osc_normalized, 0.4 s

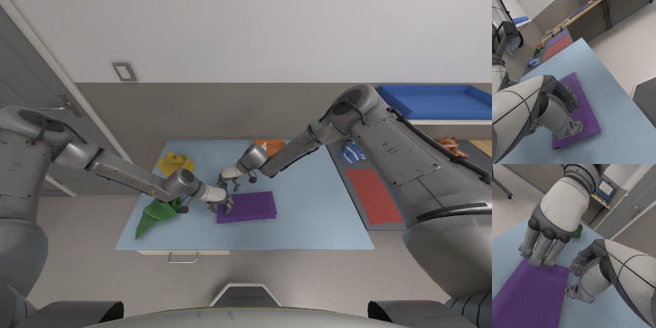R 555 75 852, -5 1 -100, 7 100 0, 28, tips 15 29 134, 25 72 136, 6 73 135, -11 73 131. L 455 108 842, -5 -2 -100, -17 99 -1, 27, tips 15 -29 134, 25 -73 135, 6 -73 135, -11 -73 131. Base. Head 0 48. Camera 136 2 1498, 67 0 -75, 0 -100 0

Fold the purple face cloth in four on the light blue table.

[-0.005, 0.179, -0.226, -0.015, -0.006, 0.207, 0.46, 0.000, 0.000, 0.000, 0.000, 0.000, 0.000, 0.000, 0.000, 0.000, 0.000, 0.000, 0.000, 0.013, -0.060, -0.198, 0.005, -0.003, -0.068, 0.48, 0.000, 0.000, 0.000, 0.000, 0.000, 0.000, 0.000, 0.000, 0.000, 0.000, 0.000, 0.000, 0.000, 0.000, 0.000, 0.000, 0.000]
